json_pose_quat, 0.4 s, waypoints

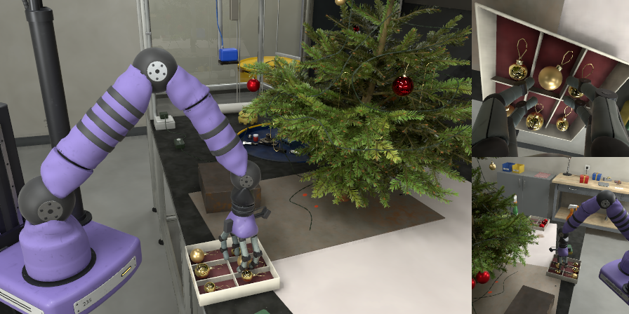R 366 316 40, -5 -5 -100, 91 -42 -3, 50, tips 18 -33 147, 18 33 147, -18 30 146, -18 -30 146. Camera 834 -524 767, -45 80 -40, 87 49 0
{"arm": {"position": [0.366, 0.316, 0.040], "rotation": [0.007, 0.841, 0.539, -0.033], "gripper": 0.050, "thumb": [0.018, -0.033, 0.147], "index": [0.018, 0.033, 0.147], "middle": [-0.018, 0.030, 0.146], "ring": [-0.018, -0.030, 0.146]}}

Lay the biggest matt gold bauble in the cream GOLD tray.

{"arm": {"position": [0.362, 0.312, 0.086], "rotation": [0.006, 0.841, 0.540, -0.027], "thumb": [0.018, -0.034, 0.147], "index": [0.018, 0.032, 0.147], "middle": [-0.018, 0.032, 0.147], "ring": [-0.018, -0.032, 0.147]}}
